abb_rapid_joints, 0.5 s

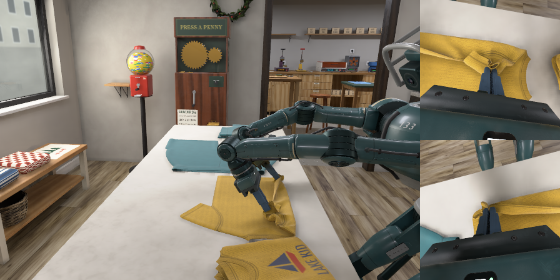R joints 94 14 -111 53 -51 111 -143, 469 -135 835, -65 -1 -76, -1 100 0, 3. L joints 96 2 -124 31 -48 112 -163, 524 137 844, -55 7 -83, 13 99 0, 3. Torso joints 266. Base. Camera 607 1013 1296, 10 -96 -27, -99 -10 0
T_ROB_R: MoveAbsJ [94.1,14.5,-110.7,52.7,-51.3,110.6,-143.4], vmax, fine, tool0;
T_ROB_R: g_MoveTo 2.9;
T_ROB_L: MoveAbsJ [96.1,2.3,-123.6,30.7,-48.4,111.6,-163.1], vmax, fine, tool0;
T_ROB_L: g_MoveTo 3.2;
Set_torso [265.8];
Set_base [0.0,0.0,0.0];

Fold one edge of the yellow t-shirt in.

T_ROB_R: MoveAbsJ [93.9,14.0,-110.6,51.2,-51.9,110.7,-144.5], vmax, fine, tool0;
T_ROB_R: g_MoveTo 0.1;
T_ROB_L: MoveAbsJ [96.0,1.7,-123.6,29.7,-48.9,111.0,-163.5], vmax, fine, tool0;
T_ROB_L: g_MoveTo 0.0;
Set_base [-0.2,0.0,0.0];
